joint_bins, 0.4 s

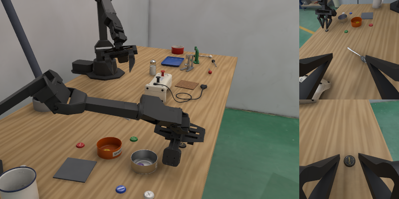R joints 22 57 45 43 65 101, 602 -115 829, 3 67 -74, 100 -5 0, 37. L joints 53 -8 125 22 17 137, 300 110 959, 35 -65 -68, -93 -29 -20, 66. Camera 703 -908 1332, -24 88 -41, 96 28 2

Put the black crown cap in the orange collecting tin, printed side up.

128 131 125 128 128 128 144 128 128 128 128 128 128 255
